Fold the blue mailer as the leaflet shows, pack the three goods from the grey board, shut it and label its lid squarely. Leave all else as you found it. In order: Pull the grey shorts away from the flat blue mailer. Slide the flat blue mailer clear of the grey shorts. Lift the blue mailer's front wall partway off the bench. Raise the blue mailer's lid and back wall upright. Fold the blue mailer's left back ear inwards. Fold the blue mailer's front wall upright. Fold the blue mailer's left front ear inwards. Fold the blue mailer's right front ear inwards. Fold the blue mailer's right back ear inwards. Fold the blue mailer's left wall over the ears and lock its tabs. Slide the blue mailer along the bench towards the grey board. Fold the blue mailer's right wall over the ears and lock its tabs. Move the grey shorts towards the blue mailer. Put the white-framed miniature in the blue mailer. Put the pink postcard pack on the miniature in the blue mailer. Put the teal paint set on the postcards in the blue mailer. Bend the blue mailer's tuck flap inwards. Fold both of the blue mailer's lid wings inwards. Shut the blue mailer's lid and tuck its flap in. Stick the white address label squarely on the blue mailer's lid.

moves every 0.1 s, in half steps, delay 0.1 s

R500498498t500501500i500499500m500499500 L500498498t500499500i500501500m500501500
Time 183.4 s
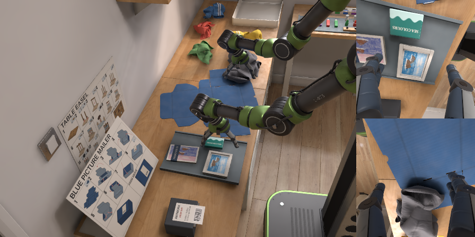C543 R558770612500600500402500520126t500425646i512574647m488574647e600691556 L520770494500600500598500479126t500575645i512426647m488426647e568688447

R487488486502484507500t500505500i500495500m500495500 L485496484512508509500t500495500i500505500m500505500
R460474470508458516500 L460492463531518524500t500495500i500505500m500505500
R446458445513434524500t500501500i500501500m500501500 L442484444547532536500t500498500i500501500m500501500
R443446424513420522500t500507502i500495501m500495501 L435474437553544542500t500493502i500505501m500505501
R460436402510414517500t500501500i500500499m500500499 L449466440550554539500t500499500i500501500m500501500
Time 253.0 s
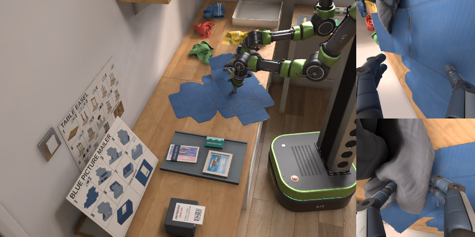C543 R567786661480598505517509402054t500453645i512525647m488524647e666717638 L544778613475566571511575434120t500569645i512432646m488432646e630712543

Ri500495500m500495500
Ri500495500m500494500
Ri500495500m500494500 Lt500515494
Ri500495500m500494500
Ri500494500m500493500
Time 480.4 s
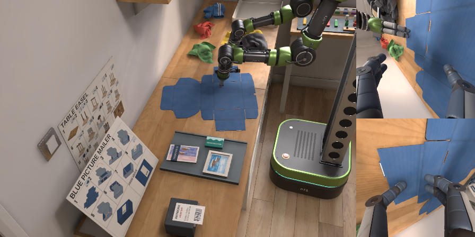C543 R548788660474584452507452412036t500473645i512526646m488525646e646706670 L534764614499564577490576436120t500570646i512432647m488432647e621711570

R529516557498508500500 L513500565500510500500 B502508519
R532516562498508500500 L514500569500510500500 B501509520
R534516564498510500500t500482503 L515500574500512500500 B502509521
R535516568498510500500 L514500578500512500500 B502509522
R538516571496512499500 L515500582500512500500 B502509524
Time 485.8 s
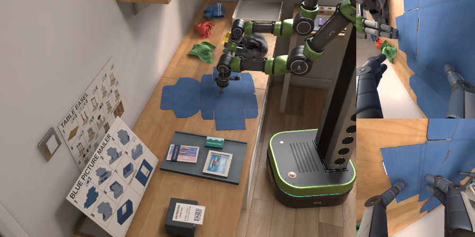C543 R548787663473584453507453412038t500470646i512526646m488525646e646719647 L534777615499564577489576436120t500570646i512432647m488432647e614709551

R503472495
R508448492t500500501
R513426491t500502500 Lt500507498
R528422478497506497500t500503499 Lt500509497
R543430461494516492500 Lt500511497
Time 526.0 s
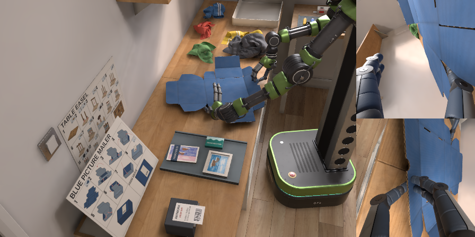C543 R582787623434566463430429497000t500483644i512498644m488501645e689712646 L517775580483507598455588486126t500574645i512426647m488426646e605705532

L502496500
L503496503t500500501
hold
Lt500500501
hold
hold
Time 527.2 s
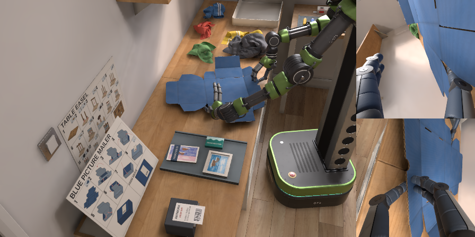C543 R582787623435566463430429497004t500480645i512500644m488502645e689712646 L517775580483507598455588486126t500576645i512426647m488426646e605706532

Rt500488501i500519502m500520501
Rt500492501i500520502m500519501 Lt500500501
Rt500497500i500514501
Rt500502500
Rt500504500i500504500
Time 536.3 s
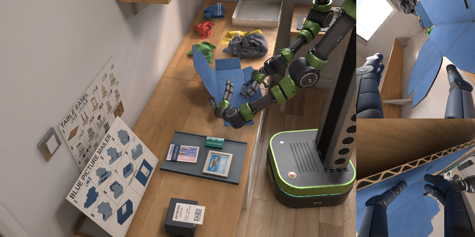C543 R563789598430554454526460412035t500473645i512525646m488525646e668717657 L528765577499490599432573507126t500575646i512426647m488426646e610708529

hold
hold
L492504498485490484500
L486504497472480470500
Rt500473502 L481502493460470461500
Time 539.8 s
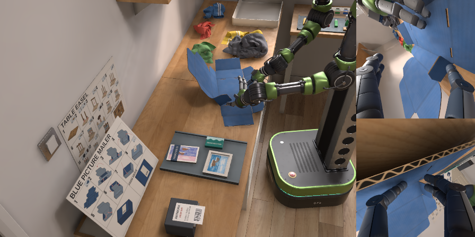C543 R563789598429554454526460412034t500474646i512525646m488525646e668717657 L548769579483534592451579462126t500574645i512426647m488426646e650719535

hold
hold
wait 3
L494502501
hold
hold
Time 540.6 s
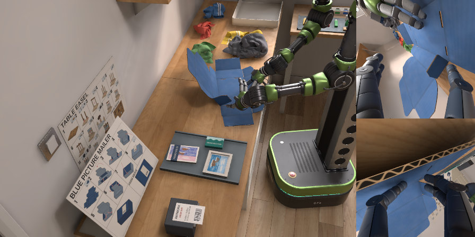C543 R563789598429554454526460412035t500474646i512525646m488525646e668717657 L548769577484534592451579462126t500575645i512426647m488426646e649719534

hold
R501502504498502491500t500470501i500503500m500503500 L492470475t500496500i500504500m500504500
R499476504499504489500t500469501 L495444455500498498500t500488500i500512500m500512500
R486464523502502476500i500502500 L524442463499494496500t500488500i500511500m500512500
R471464544503496462500t500478499 L566466490498490491500t500489500i500510500m500510500
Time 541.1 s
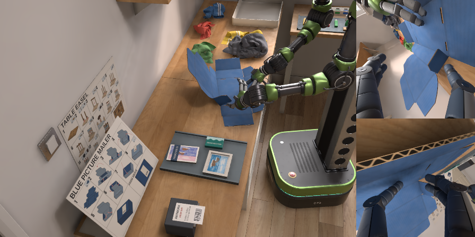C543 R563787598431556455525459412052t500459647i512528646m488527647e669717658 L547764572483534592452579462115t500567646i512435647m488435647e649719534

R460468562504490450500t500492499 L605492518499486489500t500495501i500503501m500504501
R455470567505486446500t500512500 L622504530499482487500t500498500i500501500m500502500
R454472571506484444500t500523499 L630508534499482487500t500495500i500504500m500504500
R450480568506484442500t500522499 L625512535499482487500t500485501i500512501m500512501
R441496562506486444500t500514499 L618520546498484491500t500500499i500499500m500500499
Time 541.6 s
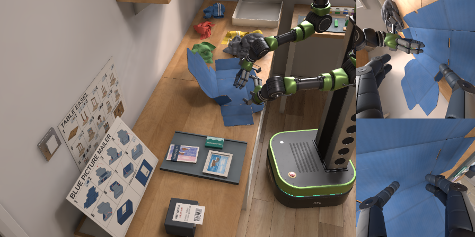C543 R555781610457577453516456412050t500461646i512528646m488528647e664719649 L567762575476538589463582456098t500557646i512442647m488443647e670718535

R435516548507488448500 L609528558498486493500i500498499m500497499
R438536532506492460500 L604536569497488497500
R451548517503496472500 L599538574497490497500
R472550505 L593542573496490499500
R487546501 L582546568496492499500i500499500
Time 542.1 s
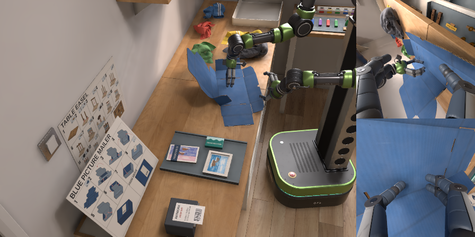C543 R544787618486587453508454412041t500470646i512528646m488528647e639718643 L588769588469541586471582450099t500559645i512443647m488443646e690712525

R500532500 L553556552498494500500
L521560538
R505522497t500490503 L501548523
Rt500487504
Rt500484504
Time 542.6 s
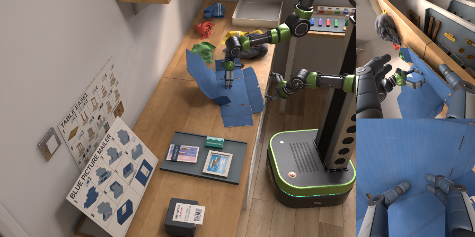C543 R542790619486588454507455411030t500481642i512528646m488528647e635717642 L597779597466542584473581448100t500559645i512442647m488442646e686711512

Rt500481505
Rt500479505
Rt500477505
Rt500475505
Rt500474505
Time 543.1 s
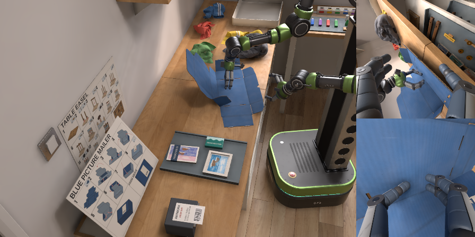C543 R542789619486588454507455411031t500480643i512528646m488528647e635717642 L597780597466542584473581448100t500559645i512442647m488442646e685711512

Rt500472505 L500500502
Rt500471504
Rt500469504
Rt500468503
Rt500467503 L498500501
Rt500466503
Rt500466503
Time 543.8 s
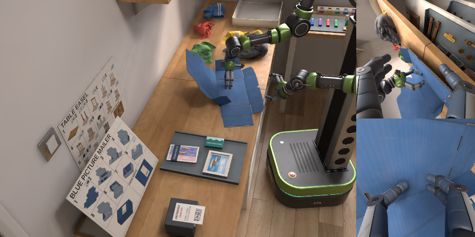C543 R543789618486588454507455411034t500477644i512528646m488528647e635717642 L597779597466542584473581448100t500559645i512442647m488442646e685711512

Rt500465502 L482502498
L457506491
Rt500464502 L439498489498502500500
L436478492495502497500
Rt500464502 L441458498493502494500
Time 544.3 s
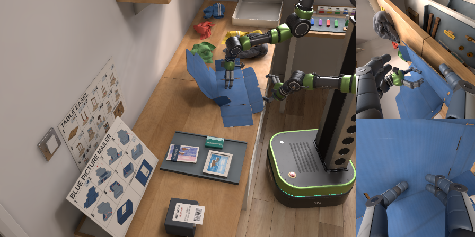C543 R543789618486588454507455411035t500476644i512528646m488528647e635717642 L591779595467542584473581448100t500559645i512442647m488442646e685712516

L440442502492500492500
Rt500463501 L433438504492502490500
L424444506494504484500
Rt500463501 L414458506495504480500t500500501
L408472504495506478500
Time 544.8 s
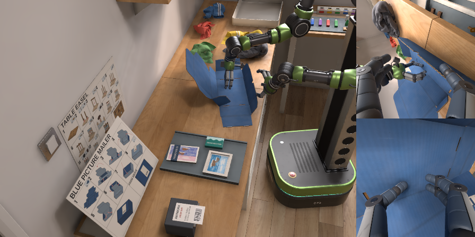C543 R542788618486588454508455411036t500475644i512528646m488528647e635717642 L579769595471549583478581445101t500560645i512442647m488442646e678716524

L408488504495506478500
Rt500464501 L417502504497506481500
L427514505498504483500t500498500
L437526503498504483500t500498500
L452528504497504487500
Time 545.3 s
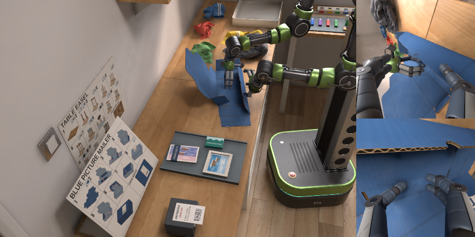C543 R542788618486588454508455411037t500474644i512528646m488528647e635717642 L564769595482554582489582444100t500559646i512442647m488442646e659719533

L468522504
hold
hold
Lt500503499
L492504506501500502500t500504499
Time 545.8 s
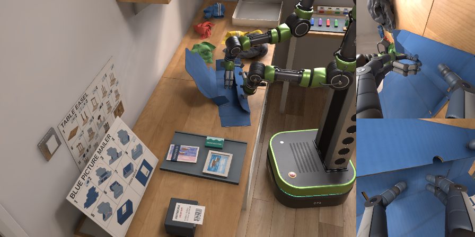C543 R542788618485588454508455411038t500473644i512528646m488528647e635717642 L560771595486556582493582443096t500556646i512442647m488442646e651719536

Lt500505499
hold
Lt500506500
hold
Lt500506499
Lt500507499
L493506504
Lt500507499
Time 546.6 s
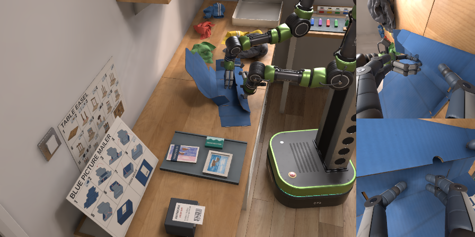C543 R542788618485588454508455411038t500473644i512528646m488528647e635717642 L560771595486556582494582443098t500557646i512442647m488442646e651719536

Lt500508499
Rt500465501
hold
Lt500509498
hold
hold
Lt500509498
Lt500510498
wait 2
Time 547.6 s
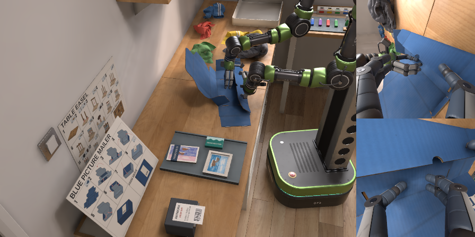C543 R542788618485588454508455411038t500473644i512528646m488528647e635717642 L560771595486555582493582443099t500558646i512442647m488442646e650719536

hold
Lt500510497
Lt500511497
hold
hold
Lt500511498
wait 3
Rt500466501 Lt500511498
hold
hold
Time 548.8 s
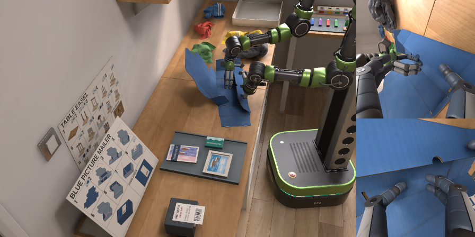C543 R542788618485588454508455411038t500473644i512528646m488528647e635717642 L560771596486555582493582444099t500559645i512442647m488442646e650719536

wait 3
Lt500512497
L495506503
L503500503501500506500
L531486501501498515500
L564474501500496525500
L595480501501494531500t500507498
L612494499502494533500t500502499
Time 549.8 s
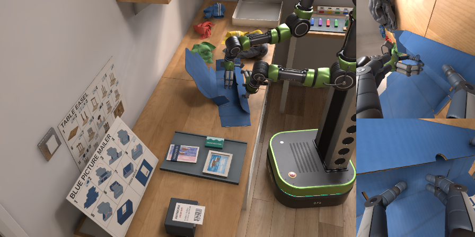C543 R542788618486588454508455411037t500474644i512528646m488528647e635717642 L563769595482554582489582443107t500567644i512442647m488442646e657719534

L612516482505494530500t500499500
L599528467504496524500t500492502
L566526467504498516500t500491502
hold
L510506494
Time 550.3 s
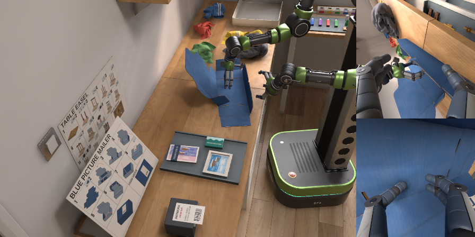C543 R542788618486588454508455411037t500473644i512528646m488528647e635717642 L584771591469548582476580444104t500563645i512442647m488442646e683714523

hold
hold
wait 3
L499504506
hold
hold
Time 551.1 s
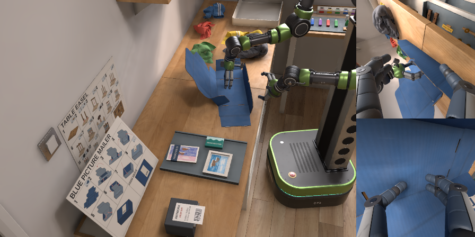C543 R542788618486588454508455411037t500473644i512528646m488528647e635717642 L585771590468547583475580445101t500560645i512442647m488442646e685713522

Rt500467502
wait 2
R508528502 L496500501 B500500499
R506528493499498498500 L495500495500496500500 B500500495
R502528484499496498500 L495500488500494500500 B499501489
R499528477499494498500 L496502484500492500500 B498501485
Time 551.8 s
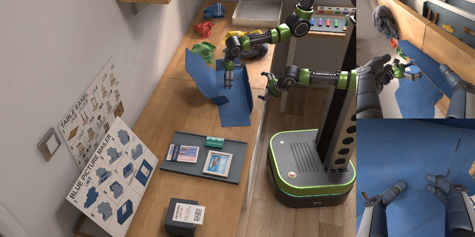C543 R542788618485588454508455411037t500474644i512528646m488528647e635717642 L585771590469547583474580445101t500560645i512442647m488442646e684713522

R498528473499492498500 L495502480500492500500 B498501483
R499528471499492498500 L497502479498492500500 B498501482
R500528475499492498500 L496502483498492500500 B499501484
R502528482499494496500 L497502487 B499500488
Rt500465501
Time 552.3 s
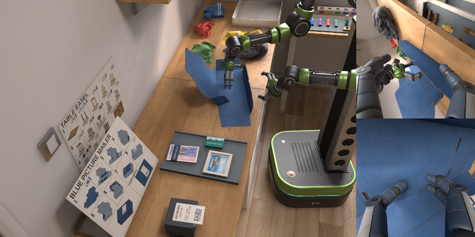C543 R542788618485588454507455411036t500475644i512528646m488528647e635717642 L585772591469547583474579445101t500560645i512442647m488442646e684712521

R508528500 L496500499
hold
Rt500465501
hold
hold
R497502503500500500500 L484508471510490484500
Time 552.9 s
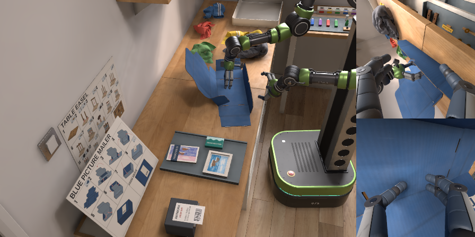C543 R542788618486588454508455411037t500474644i512528646m488528647e634716642 L585771590469547582474579445101t500560645i512442647m488442646e684712521

L471514441522480468500
Rt500467501 L460518420528474462500
L454520419528478464500
Rt500478500 L448522427518488476500
Rt500480501 L437522439510498486500
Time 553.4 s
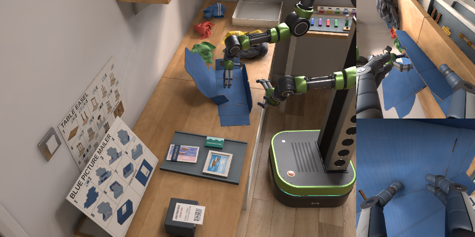C543 R541787618486588455508456411049t500462646i512528646m488528647e634716642 L579774578467542585498589455101t500560645i512442647m488442646e682714532

Rt500482501 L426514459501508494500
Rt500484501 L416504481499514498500
Rt500486501 L414496508498518500500
Rt500487501 L417492529498518500500
Rt500489501 L429490553500520500500
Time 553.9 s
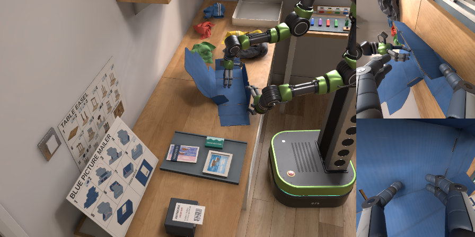C543 R541786618486588455507456410048t500463647i512528646m488528647e634716642 L564776573474541588498591458100t500560645i512442647m488442646e664718537

Rt500490501 L443490570500520502500t500499501
Rt500491501 L467490583500522502500
Rt500492501 L490492590500524500500
Rt500493501 L514496586500526500500
Rt500493501 L531502576500524500500
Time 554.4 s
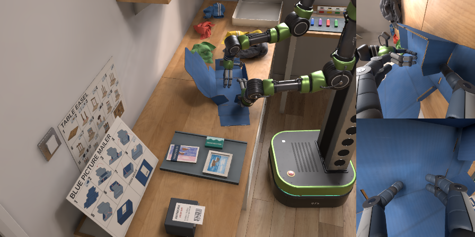C543 R541787618486589456507456410046t500465646i512528646m488528647e634716642 L556774587488541590492590458100t500560646i512442647m488442646e649719536

Rt500494501 L541506560500522500500
Rt500495501 L541506543500518500500
Rt500496501 L531504526t500498500
Rt500496501 L514502510
Rt500497501 L490498491502496500500
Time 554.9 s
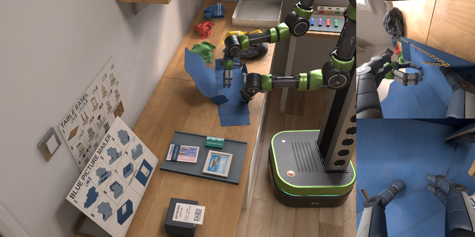C543 R541787619486589456507456410044t500467646i512528646m488528647e634716642 L563775598500541591486590459100t500559646i512442647m488442646e648719536

R505512495t500497501 L470494472502488500500
Rt500498501 L459494440500478500500
Rt500498501 L460496412500472500500
Rt500499501 L474496389500472500500t500501500
Rt500499501 L490496384500476500500
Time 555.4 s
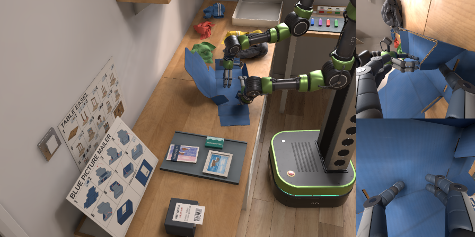C543 R541787619486589456507456410043t500468646i512528646m488528647e634716642 L556774588489541591491590458099t500558646i512442647m488442646e648719536

Rt500500501 L499494413500484500500
hold
L502498484
hold
Rt500496500
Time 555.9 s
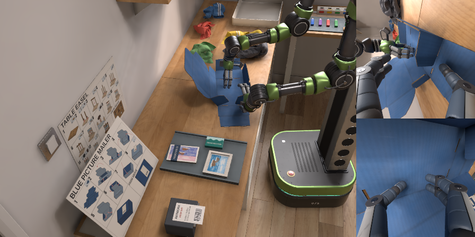C543 R541788618486588455508456411039t500472646i512528646m488528647e634716642 L555774574481541589495590458099t500559646i512442647m488442646e652719536

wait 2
Rt500495501
L504498499
Rt500495501
Rt500494501 L504498499
L502498499
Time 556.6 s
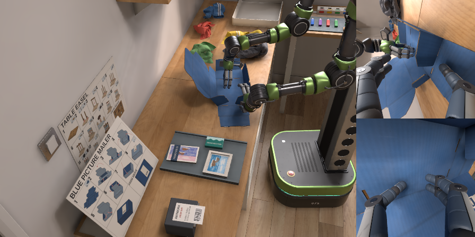C543 R541788618486588455508455411039t500472645i512528646m488528647e634716642 L556773574481541589495590458099t500559646i512442647m488442646e652719536

hold
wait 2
Rt500494501 L501490486t500493500i500507500m500508500
L499480471t500489500i500511500m500513500
Rt500493502 L498470458t500489500i500511500m500513500
L499470454t500489500i500512500m500512500
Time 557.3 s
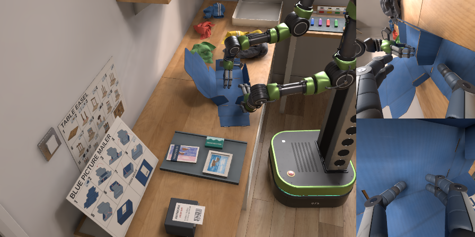C543 R541788618486588455508455411039t500472645i512528646m488528647e634716642 L556772572481541589495590458087t500553646i512448647m488449646e652719536

L494476451495502503500t500489500i500512500m500512500
L490486450488506507500t500489500i500512500m500512500
L482500448478508513500t500488500i500512500m500512500
Rt500493501 L475512444470510519500t500488500i500512500m500511500
L473520444466512522500t500496499i500503500m500502500
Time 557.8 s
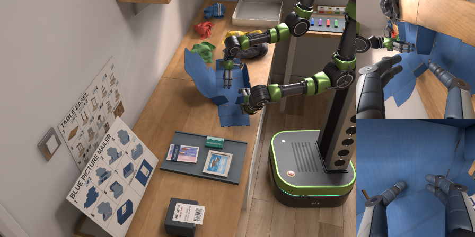C543 R541788618486588455508455411039t500472646i512528646m488528647e634716642 L554768562482545588491588453053t500536646i512465647m488467646e651719536

L471524443464512522500t500489497i500509498m500509498
Rt500492501 L473524450465504518500t500498500i500502500m500501500
L476522457468494513500t500490498i500508499m500507499
L482520471472480503500t500501501i500501501m500499501
L486518480478466497500t500495499i500505499m500504499
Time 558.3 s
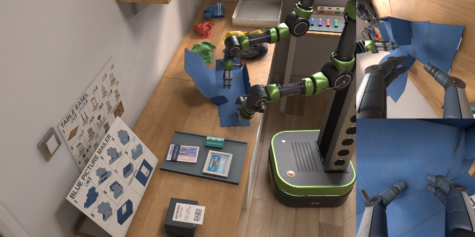C543 R541788618486588455508455411040t500471645i512528646m488528647e634716642 L548773551479561576477572435033t500525645i512474646m488475646e649719535

L490518489481456493500t500504502i500498501m500498501
L490516491483452492500t500503501i500498500
L492516492483452492500
Rt500492502 L490516491483454492500i500499500
L492524492487462493500
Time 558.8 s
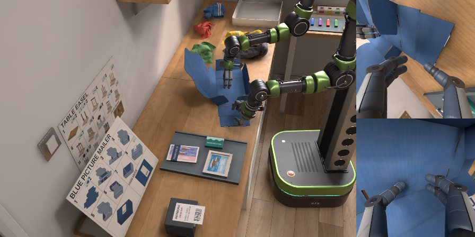C543 R541788618486588455508455411040t500471645i512528646m488528647e634716642 L545777547463572559500563422034t500526645i512475646m488475647e651719536

L494530492491474496500
L498538493495486497500
L499542494
L500542498
L502536500
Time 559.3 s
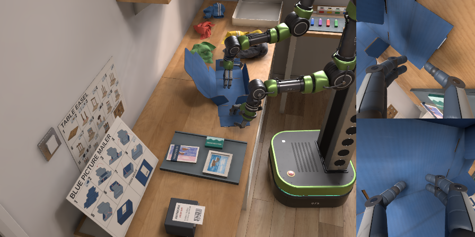C543 R541788618486588455508455411040t500471646i512528646m488528647e634716642 L543784545456577546516558420035t500526646i512475646m488475647e651719536

L501524502
Rt500491501
hold
hold
L502502507t500503501
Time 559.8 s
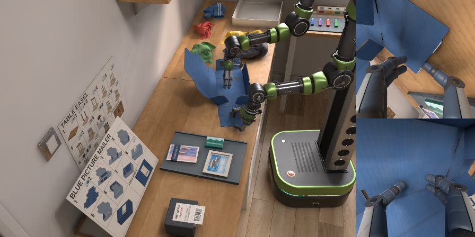C543 R541788618486588455508455411040t500471645i512528646m488528647e634716642 L543788545456577546516557420033t500525645i512475646m488475647e650719536

L501502513
L502502519
L502502523t500504501
L503502521
L503502519t500503501
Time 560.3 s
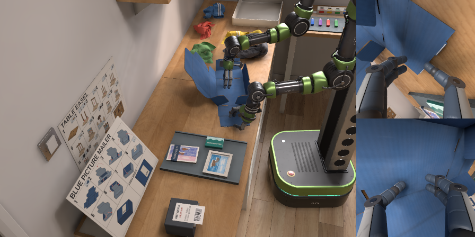C543 R541788618486588455508455411041t500470645i512528646m488528647e634716642 L543788547456577545516557419035t500527645i512475646m488475647e650719536

L502500515
L503492513
Rt500494501 L503484511t500499501
Rt500494502 L503474513
L502464515502500500500t500495499
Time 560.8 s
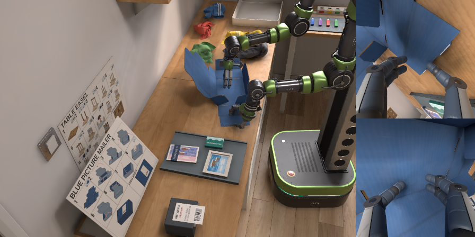C543 R541788618486588455508456411041t500470645i512528646m488528647e634716642 L543786549456578545517557419041t500532647i512475646m488475647e650719536

L503458519t500493499
L503454528t500491498
Rt500495501 L503452538t500489498
L502454550t500488498
Rt500496501 L501460554t500487497
